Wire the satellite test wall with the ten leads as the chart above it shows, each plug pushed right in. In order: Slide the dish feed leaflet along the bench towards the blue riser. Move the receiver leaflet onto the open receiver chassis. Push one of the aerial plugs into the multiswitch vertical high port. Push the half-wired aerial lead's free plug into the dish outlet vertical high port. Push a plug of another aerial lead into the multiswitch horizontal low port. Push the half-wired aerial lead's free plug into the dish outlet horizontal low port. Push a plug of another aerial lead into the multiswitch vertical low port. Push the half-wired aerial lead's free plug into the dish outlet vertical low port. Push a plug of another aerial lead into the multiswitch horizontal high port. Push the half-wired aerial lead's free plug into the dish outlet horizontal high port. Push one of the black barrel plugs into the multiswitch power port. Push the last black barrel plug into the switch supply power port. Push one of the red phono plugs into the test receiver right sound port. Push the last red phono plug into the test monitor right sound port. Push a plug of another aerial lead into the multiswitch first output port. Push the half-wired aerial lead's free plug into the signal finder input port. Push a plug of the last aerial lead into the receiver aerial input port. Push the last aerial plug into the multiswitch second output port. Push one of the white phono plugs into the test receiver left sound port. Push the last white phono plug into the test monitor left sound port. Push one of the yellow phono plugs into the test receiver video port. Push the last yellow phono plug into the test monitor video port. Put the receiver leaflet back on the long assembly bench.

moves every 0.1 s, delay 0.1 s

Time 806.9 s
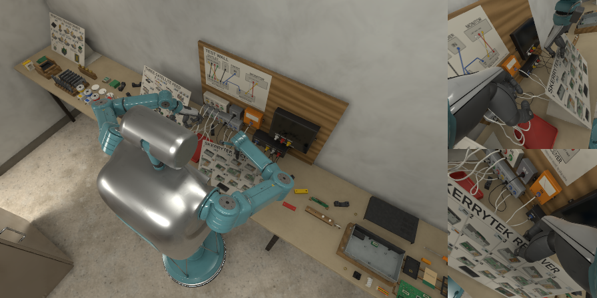C557 R522796427488595473540530587000t515539624i521550625m503551625e558734356 L464772459510597476409499458010t517471607i518435608m506457574e366727445

R499502506
hold
hold
R498503502t506532484i498479489m502489494
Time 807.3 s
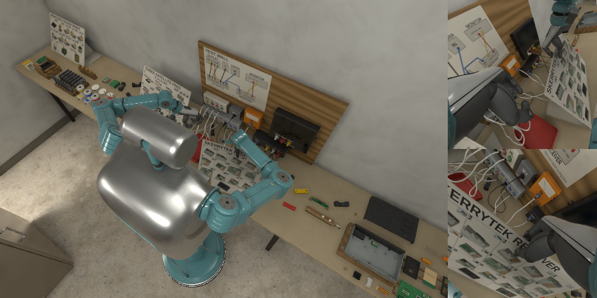C557 R523795429488595473540530587000t514539624i521550625m503551625e557734358 L464772459510596476409499458010t517471607i518435608m506457574e366727445

R498504503t503515495i499490496m501495498
Rt500499500i500501500m499500500
R498504502m498501500
Rt501499500i500502500m499502500
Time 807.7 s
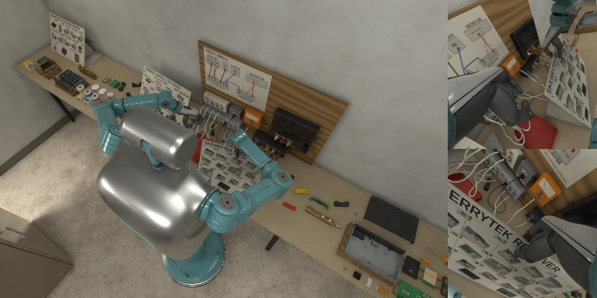C557 R522796429488595473540530587000t513536625i521550625m504552626e557734358 L464772459510596476409499458010t517471607i518435608m506457574e366727445

Rt501500499i500503500m500503500
R500499502t501498499i500505500m500505500
R501495504t502493499i500512500m500511500
R503488507t502487499i500516500m500514499
